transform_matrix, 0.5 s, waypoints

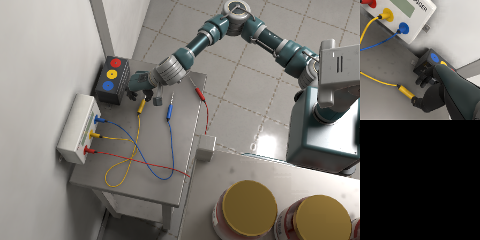R 623 -41 56, 0 0 -100, 100 1 0, 29, tips 15 24 125, 24 69 125, 6 69 125, -10 40 66, -22 39 59. Base. Camera 392 529 1211, 6 -41 -91, -98 -22 3
matrix: -0.010 1.000 0.001 0.623 1.000 0.010 -0.002 -0.041 -0.002 0.001 -1.000 0.056; gripper: 0.029; thumb: 0.015 0.024 0.125; index: 0.024 0.069 0.125; middle: 0.006 0.069 0.125; ring: -0.010 0.040 0.066; little: -0.022 0.039 0.059
base: 0.000 0.000 0.000

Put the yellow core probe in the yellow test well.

matrix: -0.024 1.000 0.004 0.621 1.000 0.024 0.005 -0.015 0.005 0.004 -1.000 0.014; thumb: 0.015 0.025 0.124; index: 0.024 0.069 0.126; middle: 0.006 0.068 0.125; little: -0.020 0.039 0.059
